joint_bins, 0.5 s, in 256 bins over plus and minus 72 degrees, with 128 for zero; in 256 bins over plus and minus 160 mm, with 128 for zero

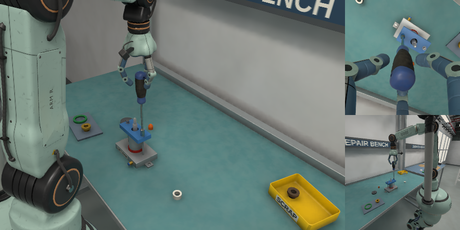R joints -25 -5 106 -4 72 -62, 339 147 1173, 0 -1 -100, 5 100 -1, 44, tips 0 -30 147, 26 15 147, -26 15 146. Torso joints 278. Base. Camera -145 -513 1591, 57 61 -55, 74 -67 3

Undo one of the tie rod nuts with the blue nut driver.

128 128 128 128 128 234 78 128 128 128 128 128 128 128 128 128 128 128 128 128
